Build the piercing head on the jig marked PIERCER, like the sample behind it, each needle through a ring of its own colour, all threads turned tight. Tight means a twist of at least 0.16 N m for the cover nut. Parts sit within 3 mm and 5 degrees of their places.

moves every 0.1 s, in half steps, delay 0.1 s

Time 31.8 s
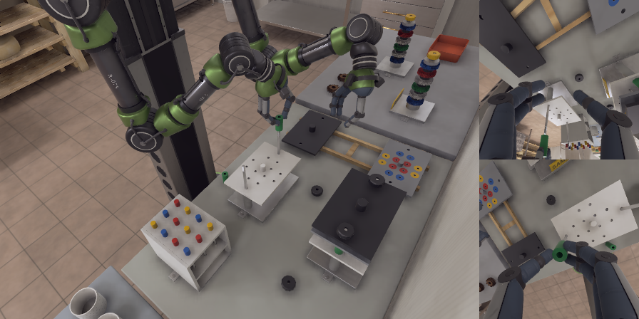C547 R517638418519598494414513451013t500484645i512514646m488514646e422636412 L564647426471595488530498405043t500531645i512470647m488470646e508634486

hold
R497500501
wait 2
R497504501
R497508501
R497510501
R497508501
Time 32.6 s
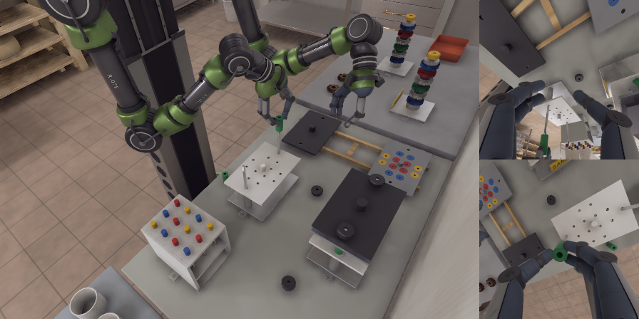C547 R517639418519598494414513451013t500484645i512514646m488514646e421636412 L565647426471595488530498405043t500531645i512470647m488470646e508634486

R497508501
R497510501
hold
hold
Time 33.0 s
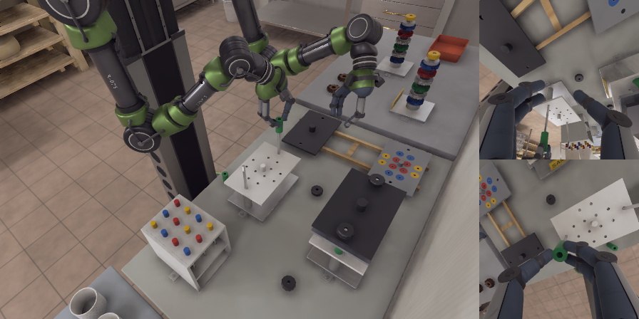C547 R517640418519598494414513451013t500484645i512514646m488514646e420637412 L564647426471595488530498405043t500531645i512470647m488470646e508634486

hold
hold
R498510499
R496520499
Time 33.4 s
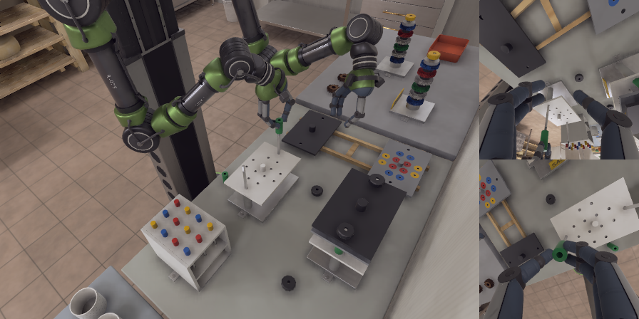C547 R517641418519598494414513451013t500484645i512514646m488514646e420637412 L564647426471595488530498405043t500531645i512470647m488470646e508634486

R496530499501500498500
R496530500
R496524500
hold
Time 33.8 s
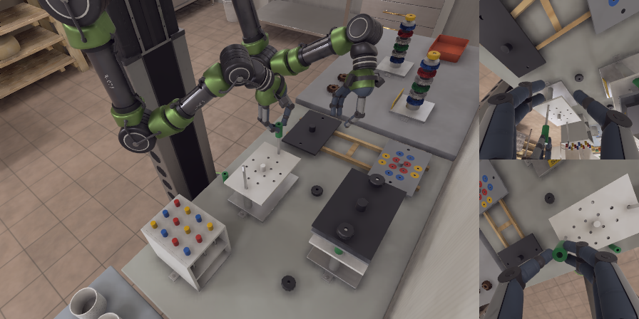C547 R517646418519598494414514451013t500484645i512514646m488514646e416637412 L564647426471595488530498405043t500531645i512470647m488470646e508634486

hold
hold
hold
R498516499
R500536500498500499500
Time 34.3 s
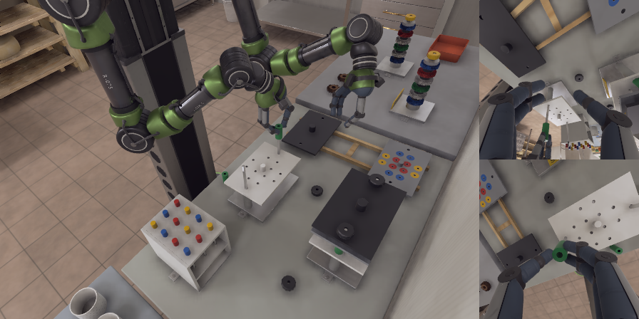C547 R517646418519598494414514451013t500484645i512514646m488514646e416637412 L565648426471595488530498405043t500531645i512470647m488470646e508634486

R497560501
R497574501
R497572501
R499564502
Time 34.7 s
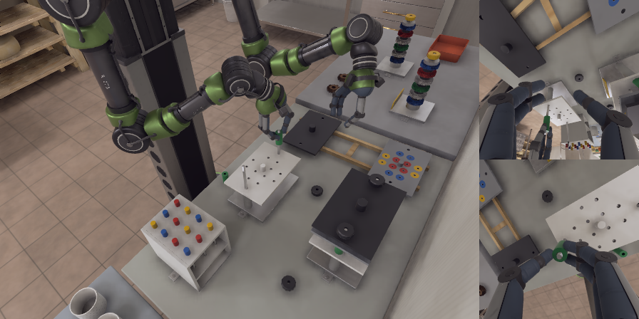C547 R517654418519598493414514451013t500484645i512514646m488514646e412636412 L564647426471595488530498405043t500531645i512470647m488470646e508634486

R499548502
R497534501
R498520499
hold
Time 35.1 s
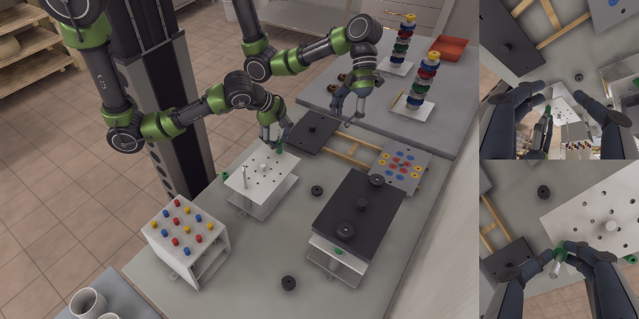C547 R517662418520598493414514451013t500484645i512514646m488514646e409636411 L564647426471595488530498405043t500531645i512470647m488470646e508634486

hold
hold
hold
Rt500502499i500497499m500498499
R497500501t500501500i500499500m500499500
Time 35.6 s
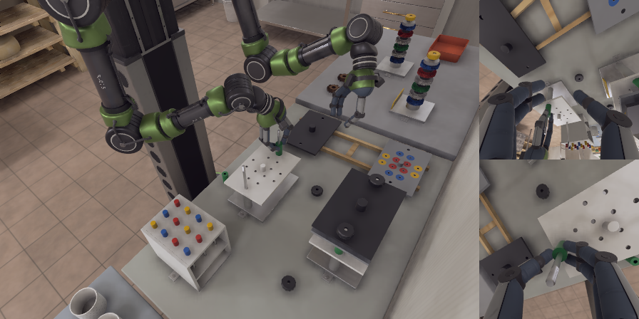C547 R517664418520598493414514451013t500484645i512514646m488514646e408636411 L564647426471595488530498405043t500531645i512470647m488470646e508634486

Rt500499500i500502500m500502500
Rt500497500i500503500m500503500
Rt500496500i500504500m500504500
Rt500496500i500504500m500504500
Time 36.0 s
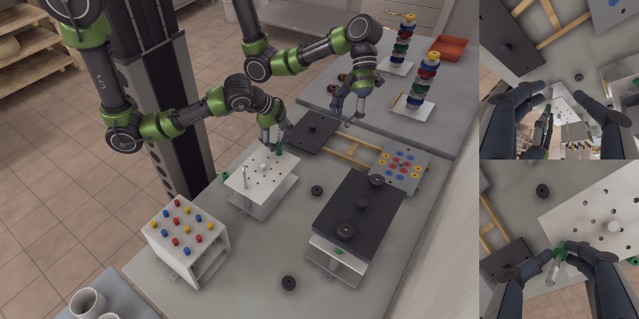C547 R517664418520598493414514451018t500482645i512517647m488516646e408636411 L564647426471595488530498405043t500531645i512470647m488470646e508634486

Ri500504500m500504500
Rm500503500
Rt500499500
hold
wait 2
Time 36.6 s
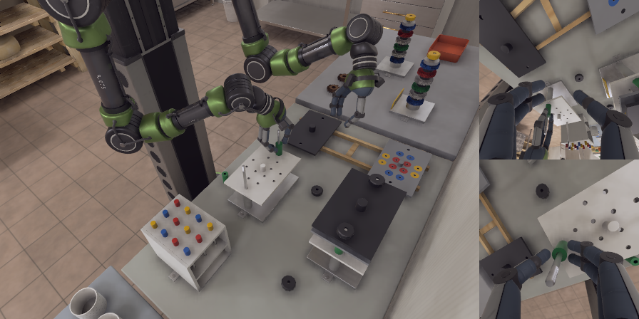C547 R517664418520598493414514451026t500478645i512521647m488521647e408636411 L564647426471595488530498405043t500531645i512470647m488470646e508634486

hold
R500494500
R498480499 L489492502500502500500t500495500i500506499m500505500
R498458499 L473480505499508497500
R497428501 L446464507496518494500i500505500
R497398501 L417450511493530489500t500499500i500500501m500501500
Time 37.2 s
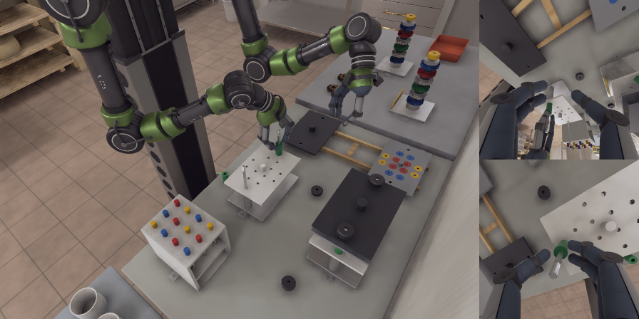C547 R517659418520598493414514451026t500478645i512521647m488521647e410636412 L561645426471595489527497404034t500526645i512475646m488475646e506634487

R493386495502502501500t500491500i500509500m500509500 L394444513492538486500t500496499i500503499m500503499
R488392487504506501500 L380446512493544485500t500498500i500502500m500503500
R472418462506512500500 L374454510495546485500t500495499i500505499m500503500
R453450433510522502500 L372466505495548485500t500500501i500501501m500501501
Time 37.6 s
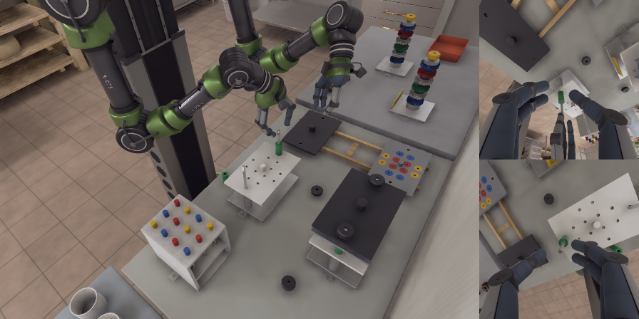C547 R516644417520598494413515453040t500471645i512528647m488528647e415637412 L547638428476597490508492401030t500524645i512477646m488477646e501635489

R437476408516532502500 L372480499495548485500t500496499i500503499m500503499
R424490390518538503500 L372496494495548485500t500501500i500499500m500500501
R418496383520540503500 L373510490496548488500t500501500i500499500
R417498381520542503500 L375526487496548488500t500502501m500499501
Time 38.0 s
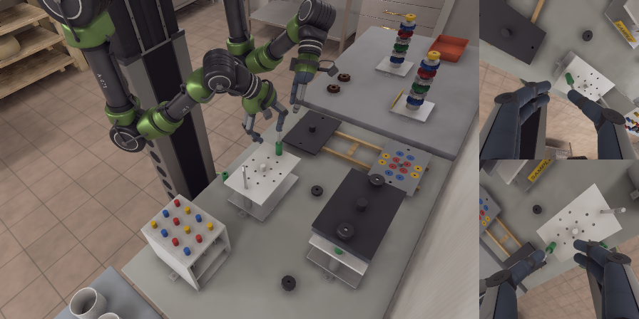C547 R507640403518598499407517469044t500469645i512530647m488530647e412636413 L528635428483598493482490402026t500522645i512479646m488478646e492636493

R419500380520542503500 L377540481498548489500
R419500380519542505500 L378554477498548489500
R418502379519542507500 L381566474498548489500
R418500379519542507500 L385578471498546489500
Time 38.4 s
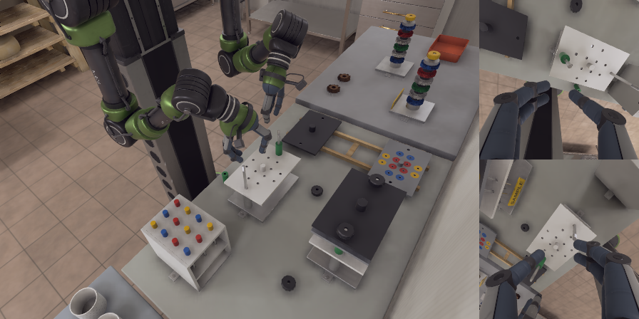C547 R493640382517598508402517496044t500469645i512530647m488530647e408636419 L507643425489599496454491412029t500524645i512478646m488477647e483636504

R418500379518542509500 L391588467498544489500
R418500379518542509500 L394596464500542489500
R418500379518542509500 L400602464500540489500
R419500380517540511500 L405608462499538491500
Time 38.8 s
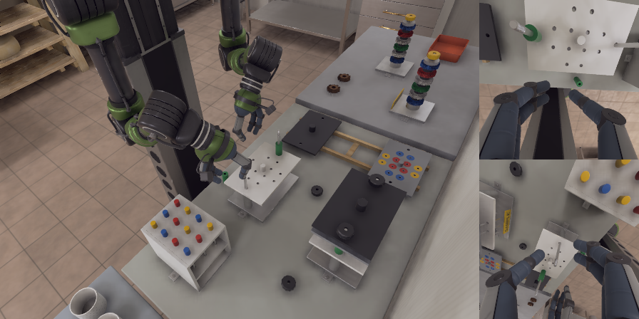C547 R482640366516598514402514516044t500469645i512530647m488530647e412636419 L492655420494600498436495423029t500524646i512478646m488477647e483636509

R426500391515536510500 L412610462501536492500
R438500410514530509500 L417612460500534494500
R456500436508522507500 L426604463500530494500
R473498464 L441588469500524496500
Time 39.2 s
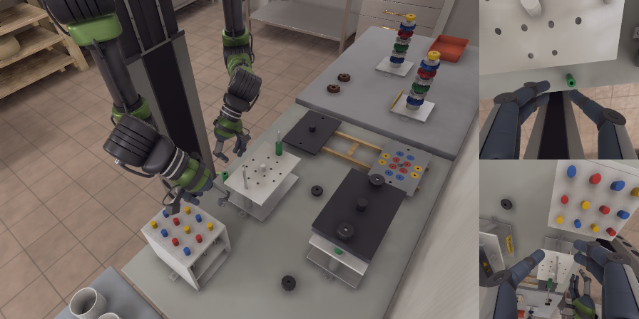C547 R470640349515597520407506537044t500469645i512530647m488530647e419637409 L477674413499600500421499439029t500524646i512478646m488477647e487636509

R489498485501506503500 L458562480501518496500
hold
L489514496
R499498502
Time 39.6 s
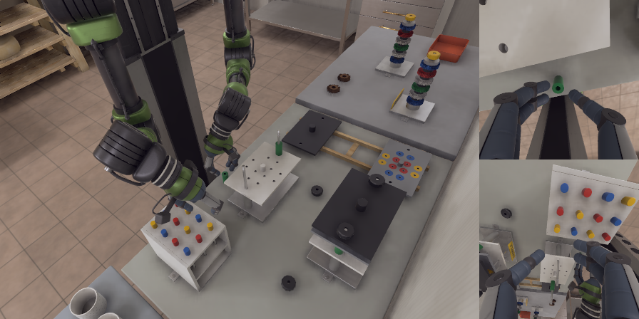C547 R468640347514597521408505539044t500469645i512530647m488530647e419636408 L472682411501600500416501445029t500524646i512478646m488477647e487636506

hold
L499500502
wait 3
R501498503 L500500504
hold
hold
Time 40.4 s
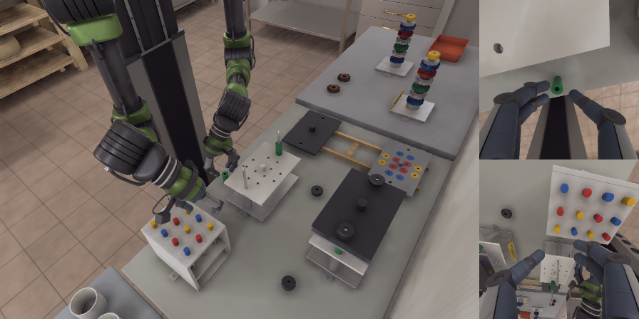C547 R468640346514597520408505539044t500469645i512530647m488530647e419636408 L472682411501600500416501445029t500524646i512478646m488477647e487636506

hold
hold
L499518504497500501500
L500536506
L500546506
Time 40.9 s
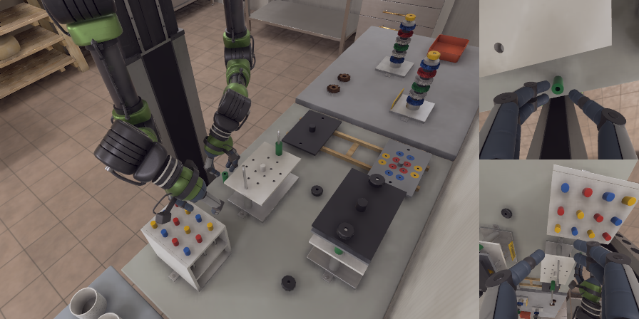C547 R468640346514597520408505539044t500469645i512530647m488530647e419636408 L472683411501600500416501445029t500524646i512478646m488477647e487636506

L500542504499500502500
L499528502
hold
hold
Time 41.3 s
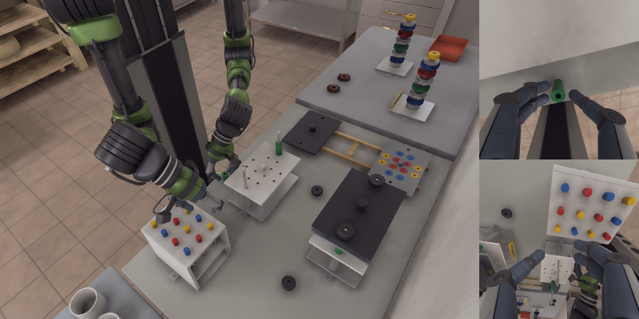C547 R468640347514597520408505539044t500469645i512530647m488530647e419636408 L472689411500600500416500445029t500524646i512478646m488477647e487636507

hold
hold
L499498504t500497500i500503500m500504499
L499496504t500497499i500502500
Lt500497500i500503500m500504500
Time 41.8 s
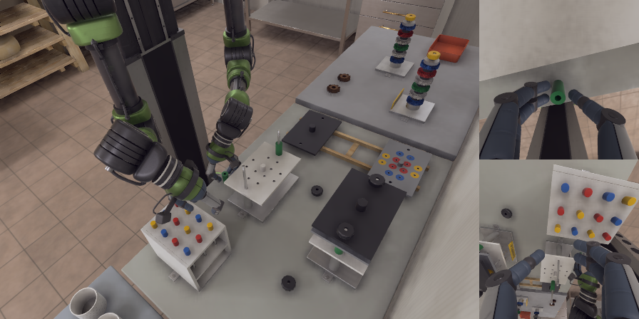C547 R468640346514597520408505539044t500469645i512530647m488530647e419636408 L472690411500600500416499445025t500522645i512480646m488480646e487636507

Lt500495500i500504500m500505500
Li500504500
Lt500495500i500504500m500505500
Lt500495500i500504500m500505500
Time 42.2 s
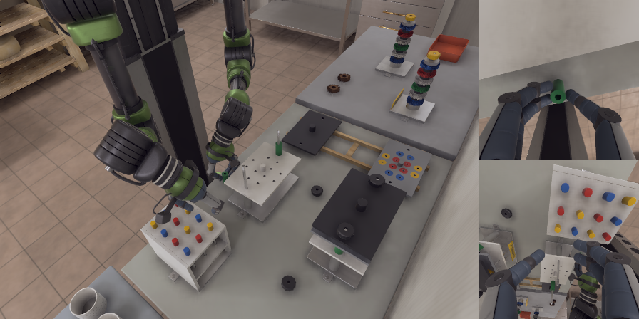C547 R468640346514597520408505539044t500469645i512530647m488530647e419636408 L472690411500600500416499445016t500517645i512483646m488484647e487636508

Lt500500501i500505500m500505500
Lt500498499i500501499m500502499
Lt500494497i500503498m500504498
Lt500489495i500505498m500506497
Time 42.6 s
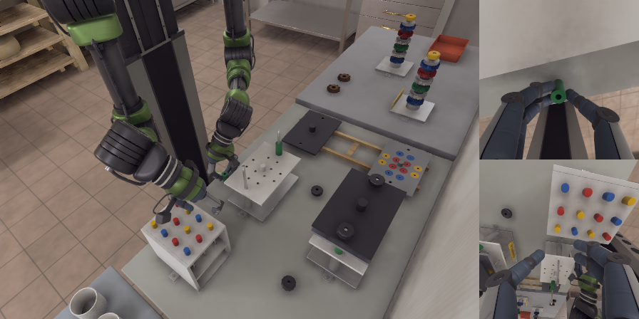C547 R468640346514597520408505539044t500469645i512530647m488530647e419636408 L472690411500600500416499445014t500517646i512485646m488486647e487636508

Lt500489496i500507498m500508497
hold
L499494502t500492497
L499472502
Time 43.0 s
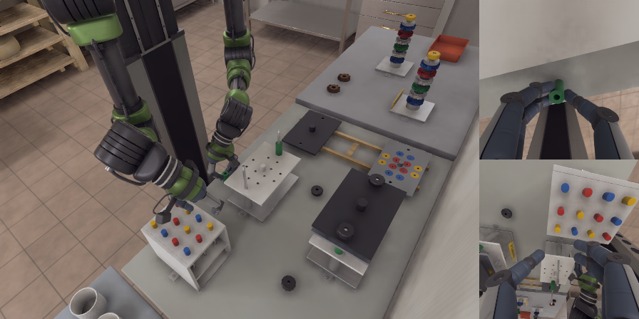C547 R468640346514597520408505539044t500469645i512530647m488530647e419636408 L472690411500600500416499445011t500514645i512485646m488486647e487636508

L500446500
L502410494500498500500
L509382488501494498500
L518366475503486499500
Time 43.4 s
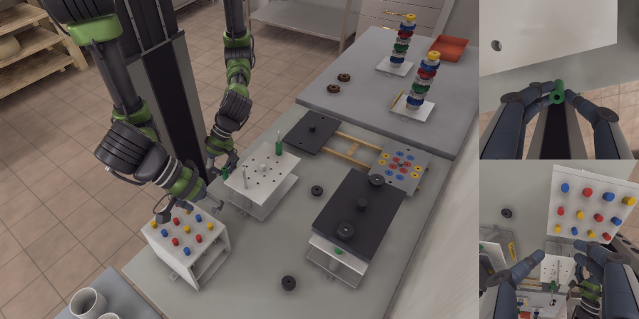C547 R468640347514597520408505539044t500469645i512530647m488530647e419636408 L472681411500600499416499445011t500514645i512485646m488486647e487636507

L527362463503480499500
L536368450503472499500
L545374438503466497500
L550378431503462497500
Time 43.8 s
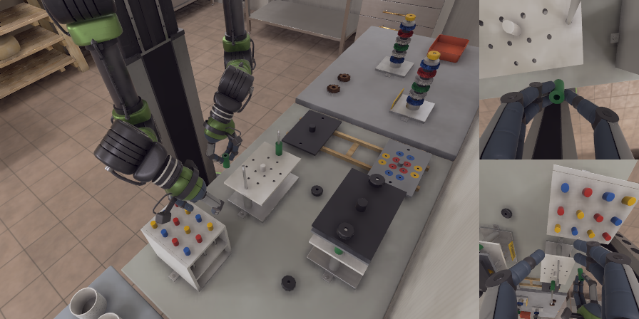C547 R468640346514597520408505539044t500469645i512530647m488530647e419636408 L476660405500600500423500436011t500514645i512485646m488486647e487637498

L552382426503460497500
L552384426503460497500
R499498504 L552390426503460497500
L546412436503466497500
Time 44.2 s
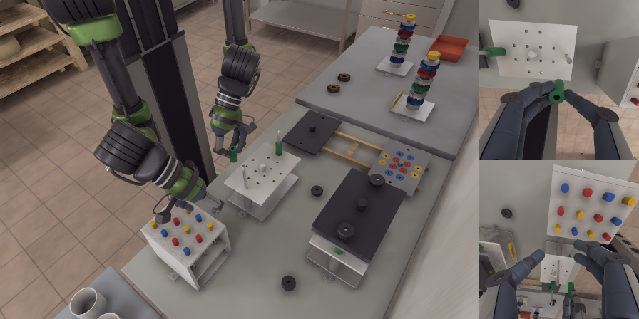C547 R468640346514597520408505539044t500469645i512530647m488530647e419636408 L484642393501600503438503421011t500514645i512485646m488486647e488635479

L536442450503472497500
L525484469501482498500
L515516484
L506526496
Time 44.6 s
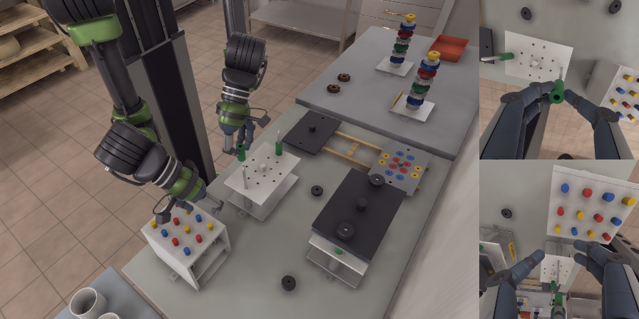C547 R468640346514597520408505539044t500469645i512530647m488530647e419636408 L490634384502600504450505413011t500514645i512485646m488486647e490631465

hold
hold
hold
hold
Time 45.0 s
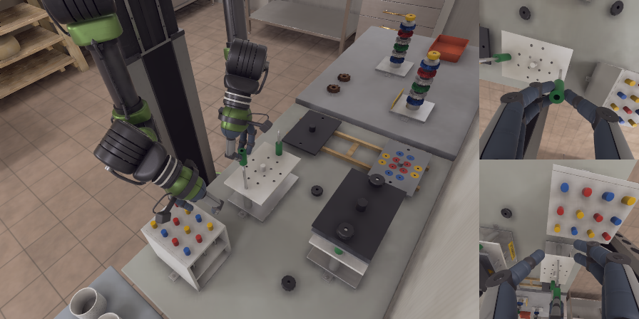C547 R468640347514597520408505539044t500469645i512530647m488530647e419636408 L490637384502600504451504413011t500514645i512485646m488486647e490631466

hold
L499506502
L499512502
L499514502i500507497m500509496
L499512502
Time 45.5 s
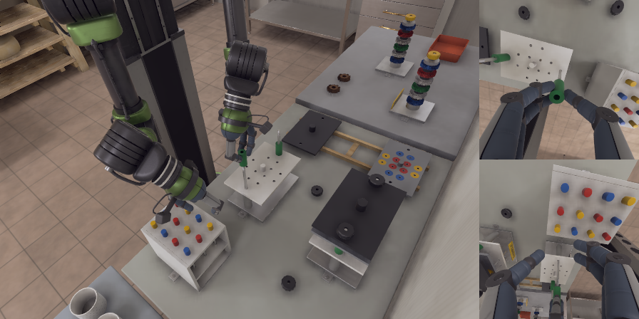C547 R468640347514597520408505539044t500469645i512530647m488530647e419636408 L490638384502600504451505413011t500514645i512485646m488486647e490631467

L499508502
L499508502
L499508504
L500510504
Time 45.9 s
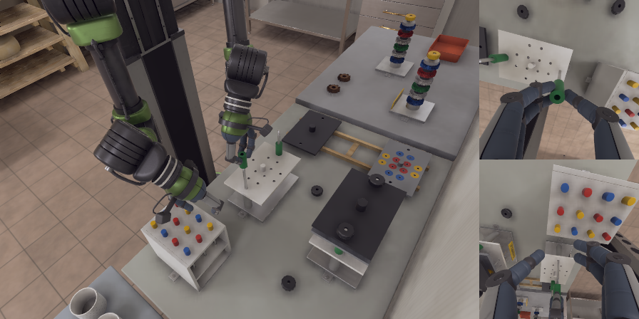C547 R468640347514597520408505539044t500469645i512530647m488530647e419636408 L490640384502600504451504413011t500514645i512486646m488487646e490632468

hold
hold
L499500502
hold
hold
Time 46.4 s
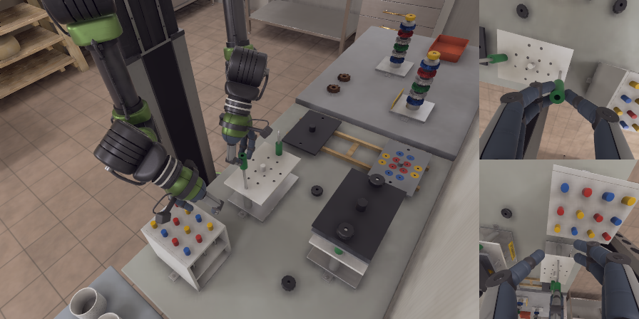C547 R468640347514597520408505539044t500469645i512530647m488530647e419636408 L490641384502600504451505413011t500514645i512486646m488487646e490632469

L499510502
L499522502
L500530504498500499500
L500532504
L500524504497500501500
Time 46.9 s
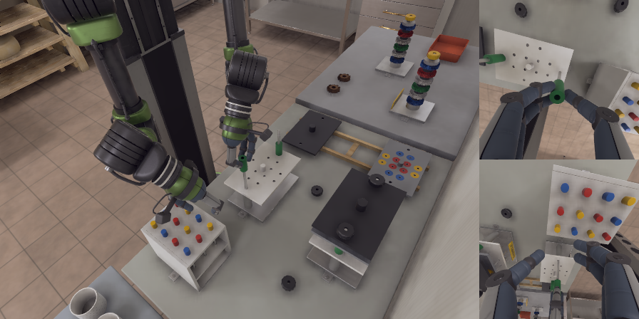C547 R468640347514597520408505539044t500469645i512530647m488530647e419636408 L490644384502600504451504413011t500514645i512486646m488487646e490632470

hold
L499504502
hold
hold
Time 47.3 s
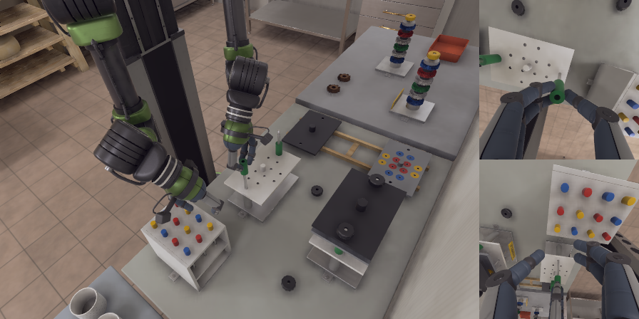C547 R468640347514597520408505539044t500469645i512530647m488530647e419636408 L490647384502600503451503413011t500514645i512486646m488487646e490633472

L499516502
L499536502
L499560504
L499572504
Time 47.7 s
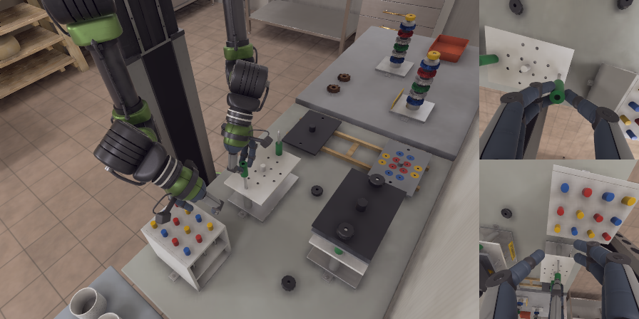C547 R468640347514597520408505539044t500469645i512530647m488530647e419636408 L490651384502600503451503413011t500514645i512486646m488487646e490634474

L499572504
L501564503
L501550503
L501534503
